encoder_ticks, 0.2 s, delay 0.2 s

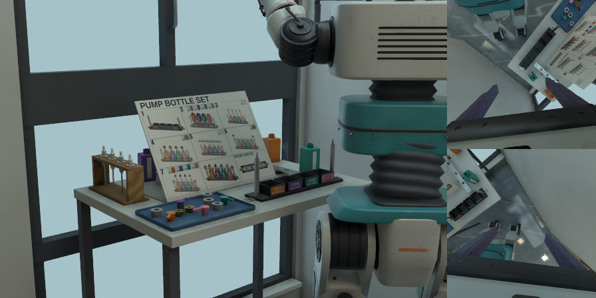R joints 149 47 -110 114 -45 98 -117, 315 -199 421, 0 0 -100, 0 -100 0, 128. L joints 134 21 -105 84 -50 97 -121, 432 90 427, 0 0 -100, 0 100 0, 128. Torso joints 390. Base. Camera -1310 337 465, 98 6 -21, 6 -100 0
3747,2586,797,3351,1540,3163,721,128,3571,2292,851,3000,1476,3153,675,128,390,0,0,2048

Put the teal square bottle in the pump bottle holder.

3747,2586,797,3350,1541,3164,721,128,3553,2314,766,3055,1458,3056,917,88,389,0,0,2048
